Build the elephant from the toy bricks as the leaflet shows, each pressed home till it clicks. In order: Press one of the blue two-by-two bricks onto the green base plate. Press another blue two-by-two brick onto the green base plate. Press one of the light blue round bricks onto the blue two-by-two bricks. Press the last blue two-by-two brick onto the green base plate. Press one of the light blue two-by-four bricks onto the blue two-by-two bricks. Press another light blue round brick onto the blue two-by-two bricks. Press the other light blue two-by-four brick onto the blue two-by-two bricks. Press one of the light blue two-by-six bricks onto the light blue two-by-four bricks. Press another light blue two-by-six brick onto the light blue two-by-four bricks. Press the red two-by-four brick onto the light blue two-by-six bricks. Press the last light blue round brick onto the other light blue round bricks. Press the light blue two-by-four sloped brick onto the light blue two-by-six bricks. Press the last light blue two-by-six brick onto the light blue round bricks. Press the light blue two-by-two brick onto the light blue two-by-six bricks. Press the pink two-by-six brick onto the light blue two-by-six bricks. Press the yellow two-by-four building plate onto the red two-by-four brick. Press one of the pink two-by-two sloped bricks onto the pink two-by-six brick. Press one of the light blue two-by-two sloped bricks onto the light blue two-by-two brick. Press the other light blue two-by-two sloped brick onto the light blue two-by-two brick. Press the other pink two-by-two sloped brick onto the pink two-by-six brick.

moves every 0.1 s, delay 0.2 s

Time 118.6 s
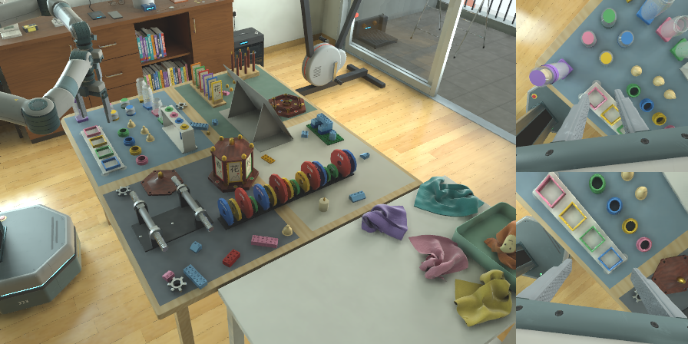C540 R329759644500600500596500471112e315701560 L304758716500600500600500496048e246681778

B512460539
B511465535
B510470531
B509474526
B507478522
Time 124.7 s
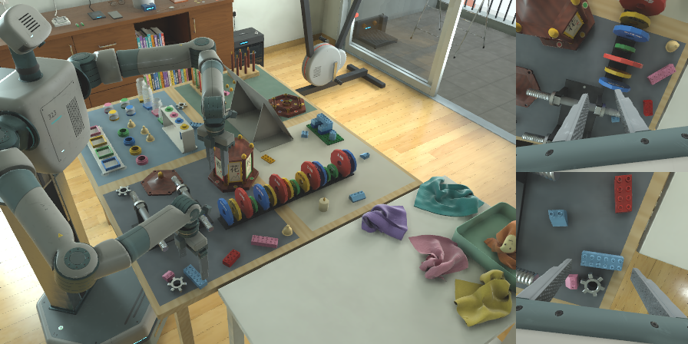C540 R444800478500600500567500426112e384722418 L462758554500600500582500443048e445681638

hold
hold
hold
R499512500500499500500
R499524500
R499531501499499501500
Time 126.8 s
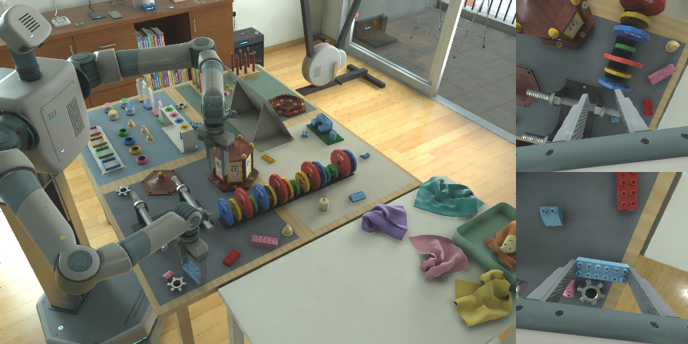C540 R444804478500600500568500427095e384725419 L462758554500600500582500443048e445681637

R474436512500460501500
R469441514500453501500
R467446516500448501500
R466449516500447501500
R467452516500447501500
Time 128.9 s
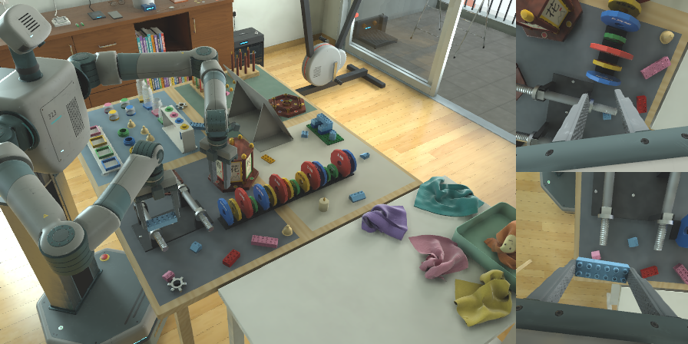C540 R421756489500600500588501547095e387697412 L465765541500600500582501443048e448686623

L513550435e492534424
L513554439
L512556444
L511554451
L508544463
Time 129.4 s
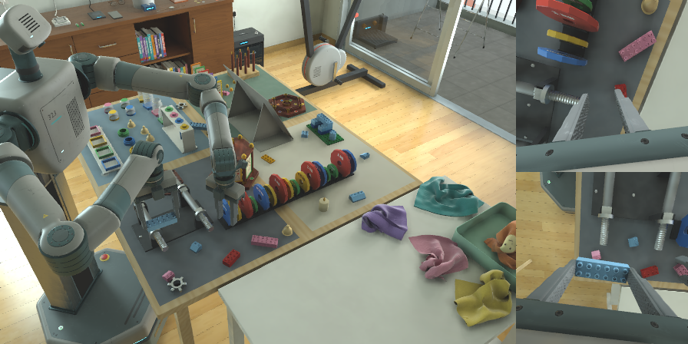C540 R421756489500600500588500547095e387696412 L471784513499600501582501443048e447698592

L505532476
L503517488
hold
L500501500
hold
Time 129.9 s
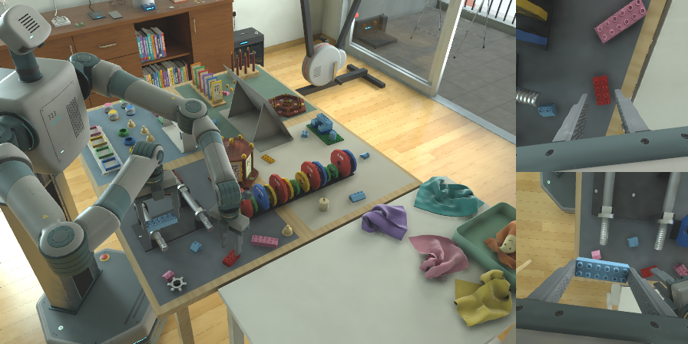C540 R421756489500600500588500547095e387696412 L474801498499600501582501443048e439710572

hold
hold
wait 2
L500498503
hold
hold
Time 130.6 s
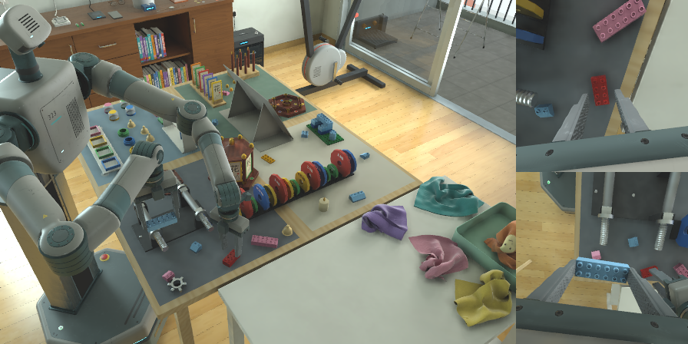C540 R421756489500600500588500547095e387696412 L475802497500600500582500443048e439711572

hold
hold
L498499503500501500500
L496501503
L496512503
L497524503500499500500
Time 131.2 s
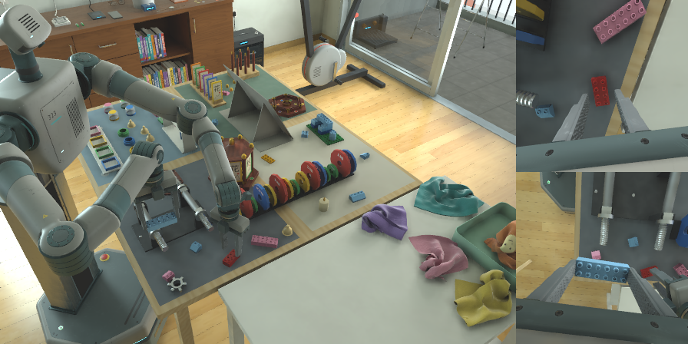C540 R421756489500600500588500547095e387696412 L475802498500600500582500443048e439711572

L498530502
L499527501
L499517501
L499508501500500500460
L499501502500501500460
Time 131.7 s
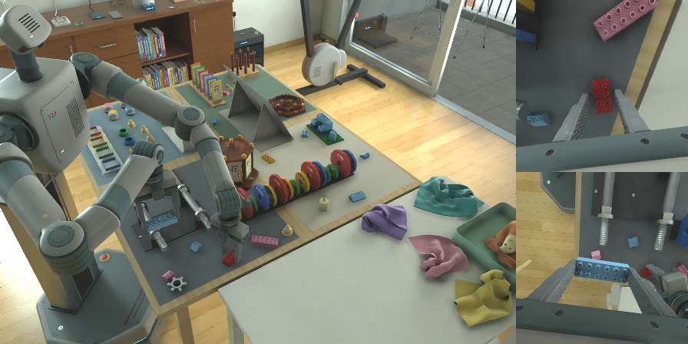C540 R421756489500600500588500547095e387696412 L474811498500600500582500443048e437716571

L499499501500501500469
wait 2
L499498501
L499496501
L499487502e503490500
L498476504
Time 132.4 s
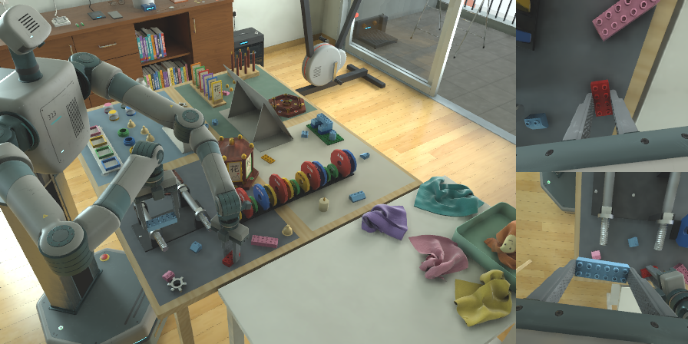C540 R421756489500600500588500547095e387696412 L474813498500600500582501442030e436717570

L496459513
L492445525
L489433537
L486428546e522457561
L484428552e518455563
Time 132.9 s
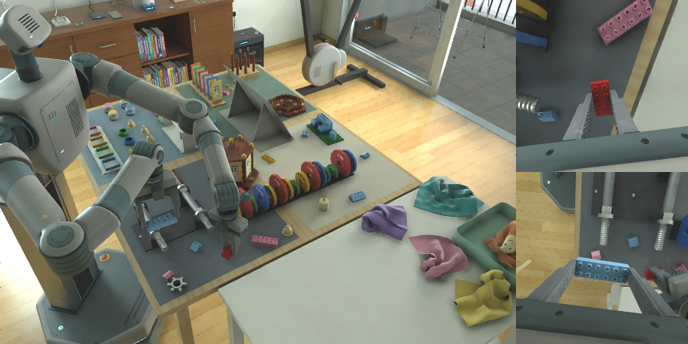C540 R421756489500600500588500547095e387696412 L473799502501600500582500442030e443707582

L482433558e513457566
L479447567e508464570
L477461575
L475473582
L474479586
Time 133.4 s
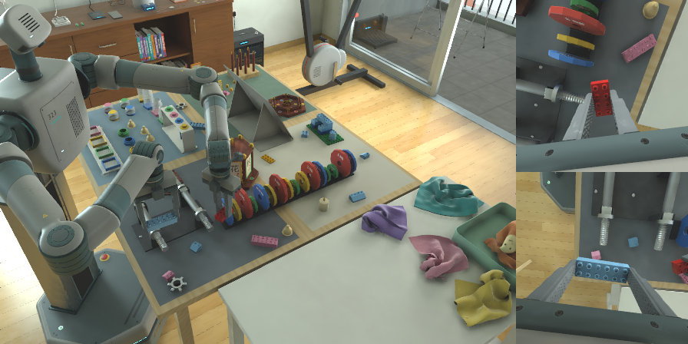C540 R421756489500600500588500547095e387696412 L467775522501600500582499442030e449692604

L473482587
L473483587e479489584
L473483587e472488584
L473483587e466490583
L473484586e460491581
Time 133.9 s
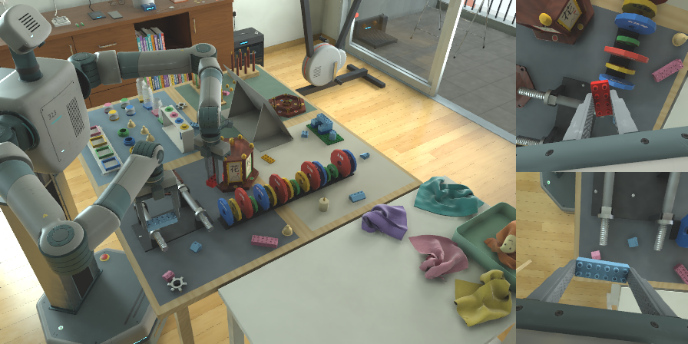C540 R421756489500600500588500547095e387696412 L458766555501600500582499442030e444686639

L474483586e454492578
L475483583e449493574
L476484577e447496568
L480488562e454497553
L485492545
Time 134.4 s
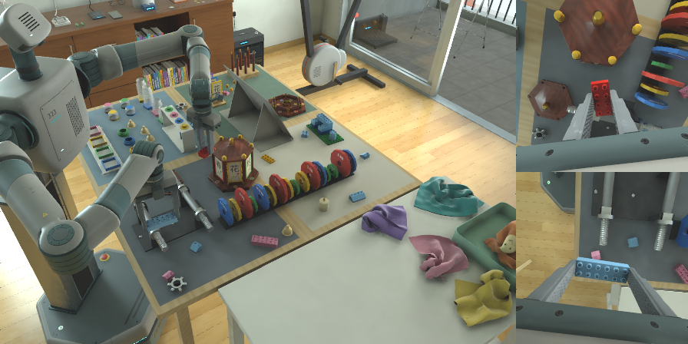C540 R421756489500600500588500547095e387696412 L448759590500600500582499442030e428682672

L491497526
hold
L498499503
hold
hold
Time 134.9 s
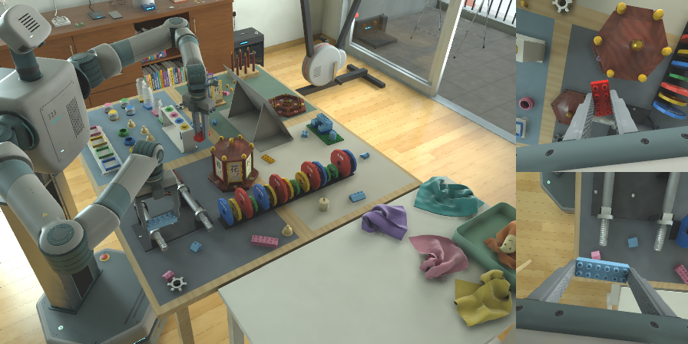C540 R421756490500600500588501547095e387697412 L442756608500600500582500442030e414681687

hold
hold
hold
L499499498
hold
hold
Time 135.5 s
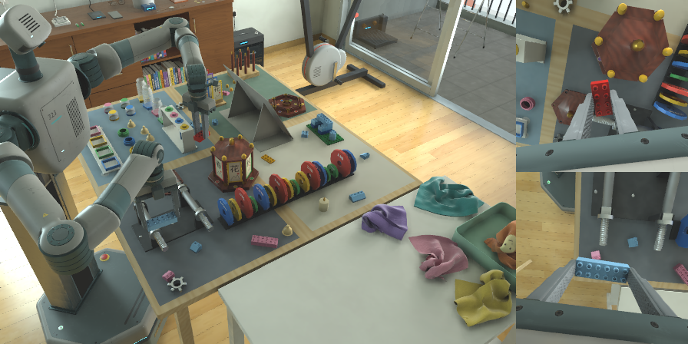C540 R421756490500600500588500547095e387697412 L442756608500600500582500442030e414681688

hold
hold
B499501502
B494504506
B487509513
L497499502 B479514521
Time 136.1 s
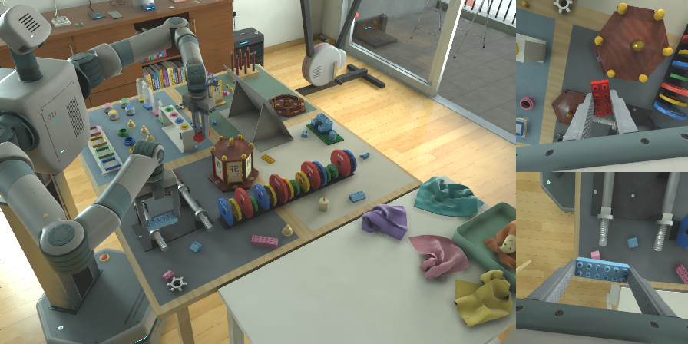C540 R421756490500600500588500548095e387697413 L442756608500600500582501443030e414681688

L496499503499500499500 B473519528
B466523535
B460527541
B455530546
R499499500500500499500 B451533550
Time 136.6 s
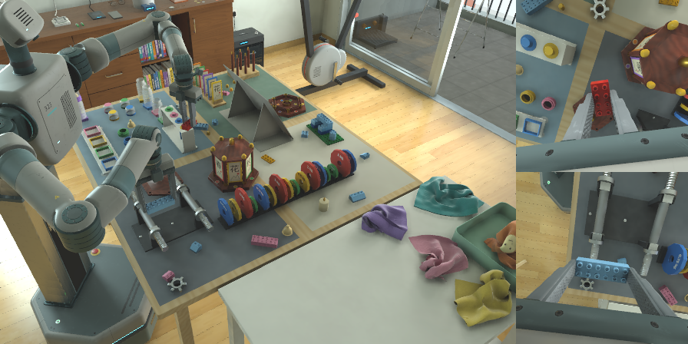C540 R415756513500600500583500556095e389696429 L424756632500600500587500451030e392681706

B447535555
R498499500 B443537558
B441538561
B439539562
B439539563
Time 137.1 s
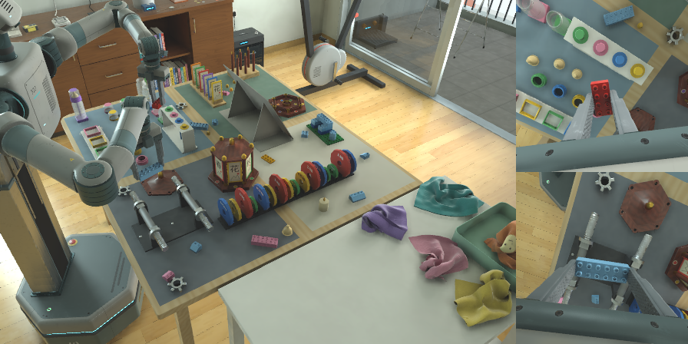C540 R395756561500600500569500573095e387697477 L377756680500600500596500471030e325681747

B439539562
B441538561
B442537559
B445535556
B449533552
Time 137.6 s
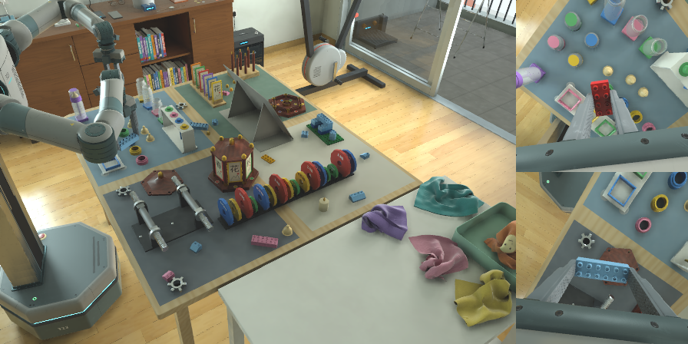C540 R363756605501600500550500586095e374697521 L319756717500600500600500493030e254681770

B455530548
B460527542
L501499499 B465524536
B471520530
B478515524
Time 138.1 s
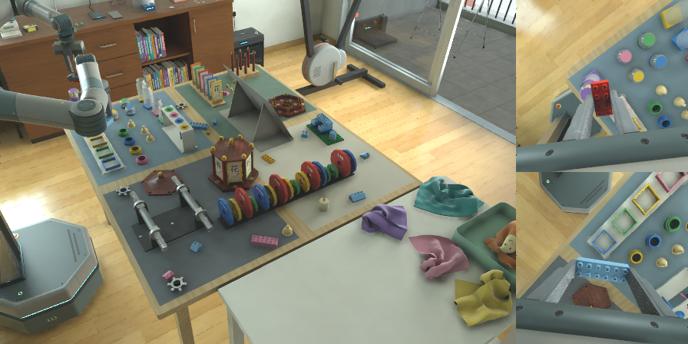C540 R333756633501600500535500594095e358697551 L271756735500600500599500510030e198681777

B485510516
B492506508
B497503501
L501499498500500501500 B499504496
B498509490
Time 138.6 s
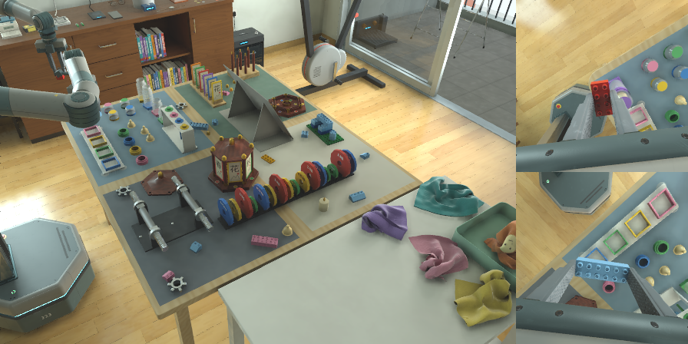C540 R323756640501600500530500595095e352697560 L256756739500600500599500515030e181681777

B496515485
B494520480
B492525476
B491530470
B491534465
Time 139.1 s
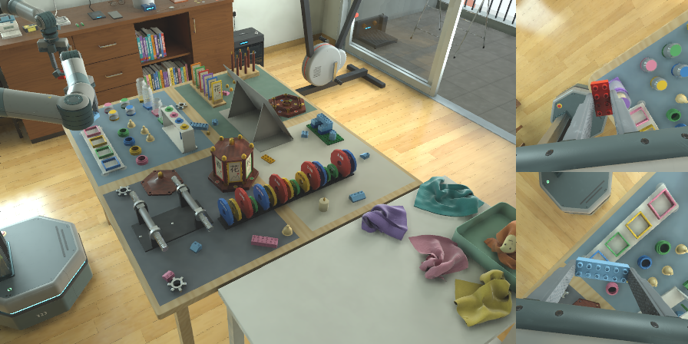C540 R319756638500600500535500594095e346697558 L257756741499600500599501510030e183681782

L500500500 B490538461
B489543457
B488547453
B487551449
B486555445
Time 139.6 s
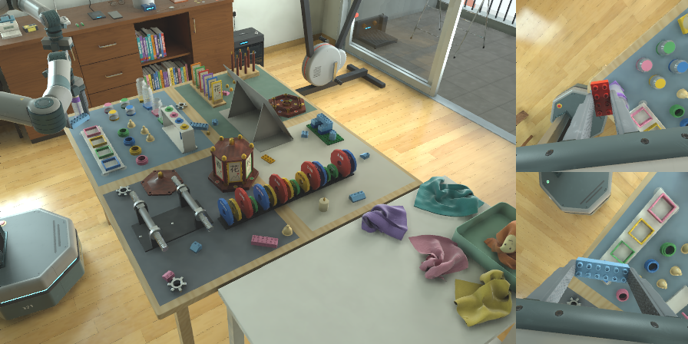C540 R308756636500600500548500588095e324697553 L261756746499600500600501496030e192681796

B485559442
B485561439
B484564436
B484567433
B483569431
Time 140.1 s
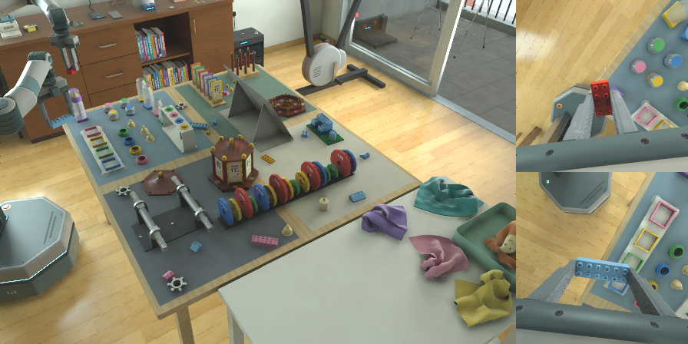C540 R288756636500600500567500574095e281697552 L268756754499600500596501473030e215681820

B483570429
B483572428
B483574427
B483574426
B483575425
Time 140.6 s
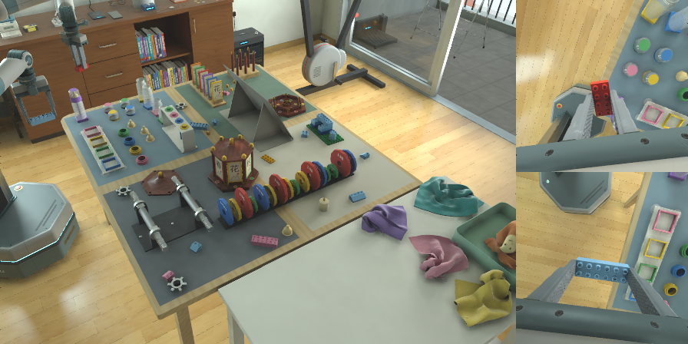C540 R268756641501600500582500557095e247697559 L276756760500600500587501451030e237681835

B483575425
B482575425
B482573426
B483572427
B483571429
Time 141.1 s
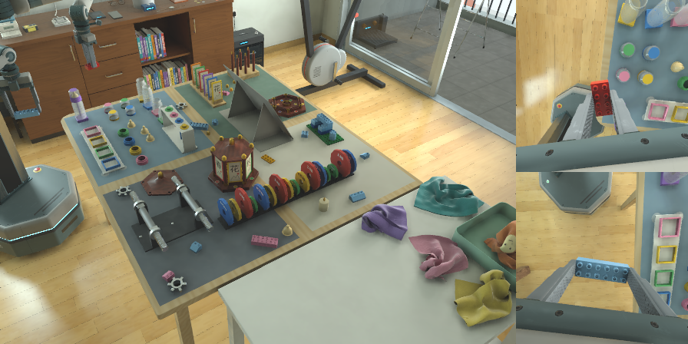C540 R248756652500600500595500532095e205697579 L288756764499600500571501429030e271681847

B483570430
B484568432
B484566435
B484563438
B485559440
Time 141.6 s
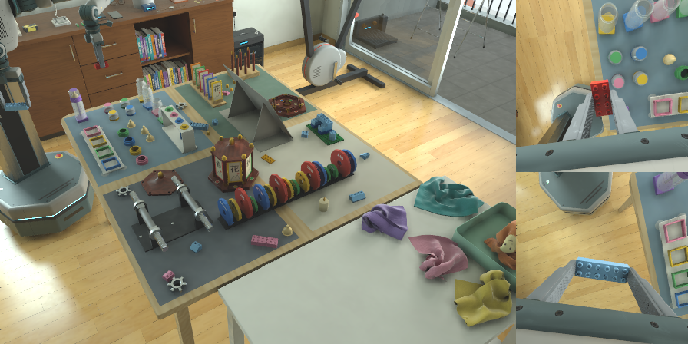C540 R232756667500600499600500506095e171697607 L300756765500600500550501414030e305681849

B486556443
B487553447
B488549451
B488545455
B489540459
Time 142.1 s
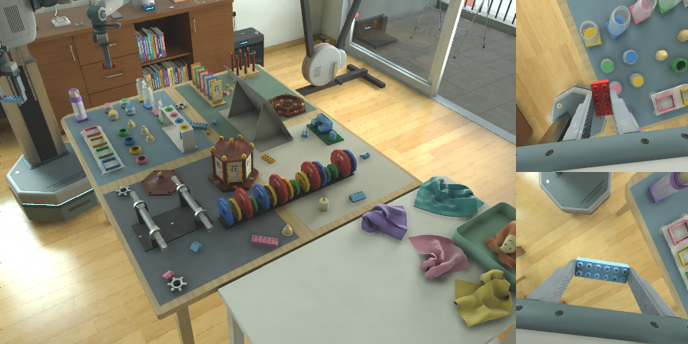C540 R222756681500600499599500485095e150697637 L310756764500600500531501405030e332681845

B490536463
B491531468
B492527473
B494522478
B496517483
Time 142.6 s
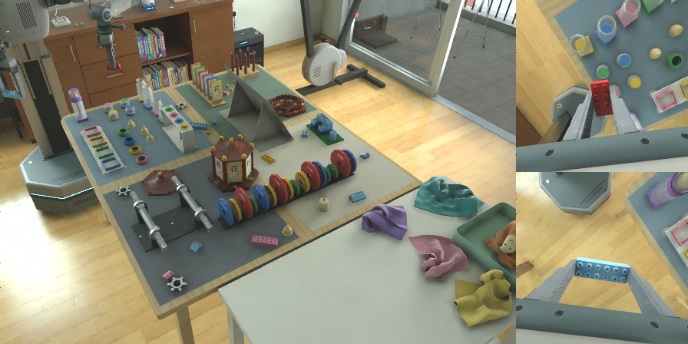C540 R217756693500600499596500471095e138697663 L316756761500600500517501401030e352681837

B497512488
B498507493
hold
B499503499
B499506499
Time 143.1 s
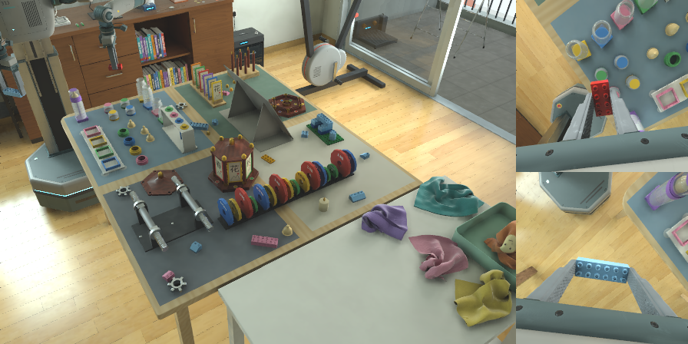C540 R217756696500600499594500467095e136697669 L318756760500600500513501401030e357681835

B498510498
B497514498
B497518498
B496522497
B496525496
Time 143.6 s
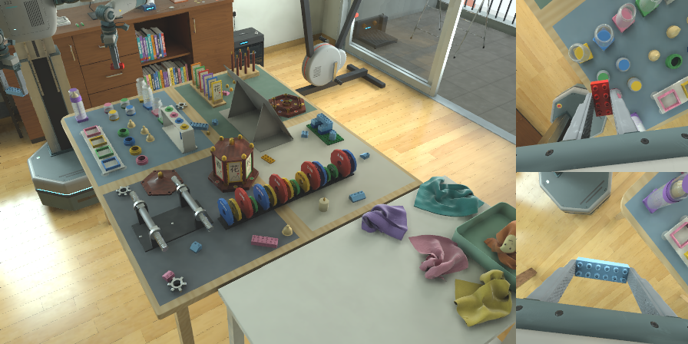C540 R220756699500600500594500467095e140697673 L321756763500600501512501401030e362681838

B495528495
B495531495
B494535495
B493539494
B492542493
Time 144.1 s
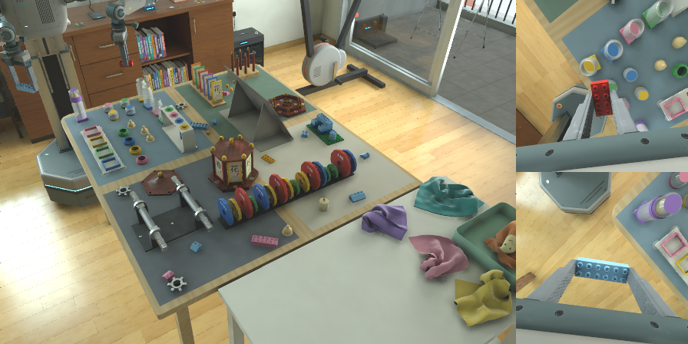C540 R229756708500600500594500465095e147697681 L331756770500600501511501401030e371681843

B492545493
B492548493
B491551492
B491554491
B491556491
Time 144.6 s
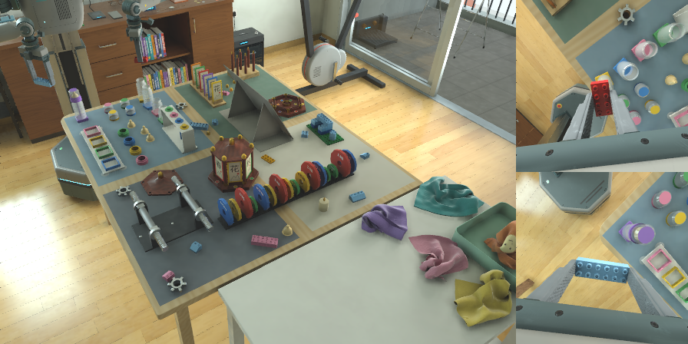C540 R246756724500600500593500463095e165697701 L350756783500600501508501400030e394681856

B490559491
B489561490
B489564489
B489566489
B489568490
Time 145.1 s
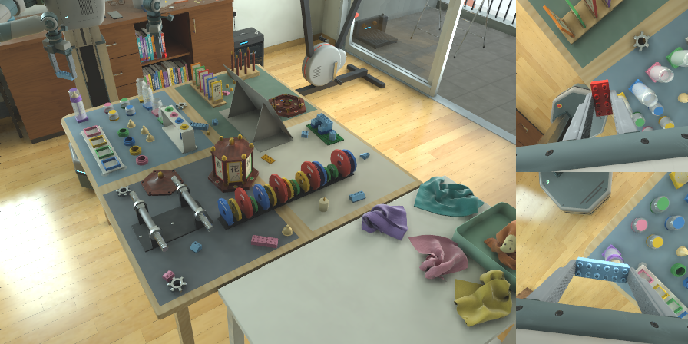C540 R265756740500600500591500460095e181697717 L371756796500600501505501400030e414681866

B488569489
B488570489
B488572488
B488574489
B487575488
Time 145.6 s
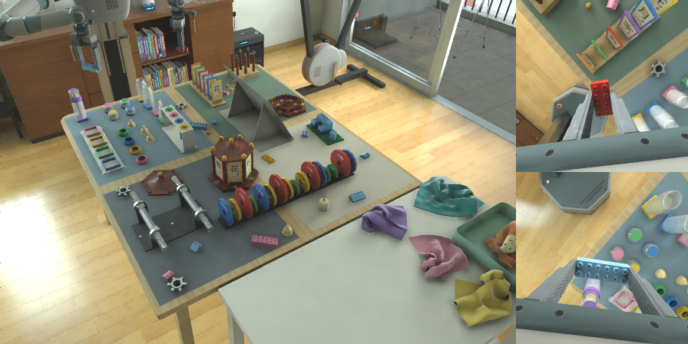C540 R291756760500600500590500456095e205697741 L399756812500600501501501400030e444681880

B487575488
B487576488
B487577488
B487577488
B487577487
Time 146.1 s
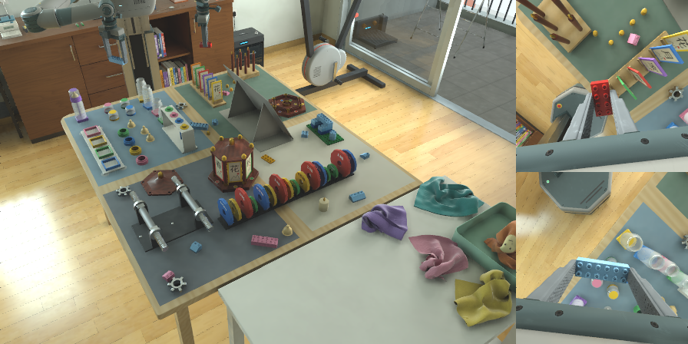C540 R319756781500600499588500452095e233697765 L430756828500600501496501400030e478681894

B487577488
B487577488
B488577488
B488576487
B487575488
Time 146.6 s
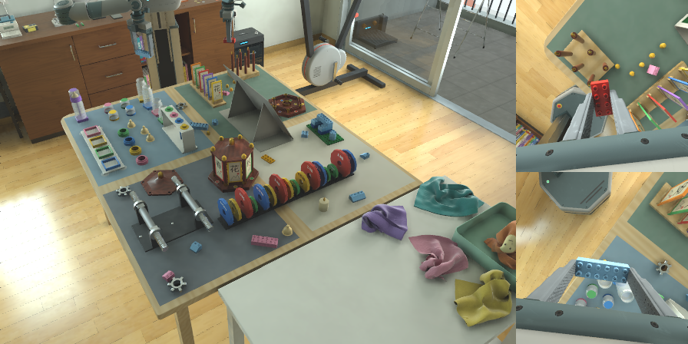C540 R350756802500600499586500448095e263697790 L462756843500600501492500400030e513681907

B487574488
B488573489
B488572489
B488571489
B488569488
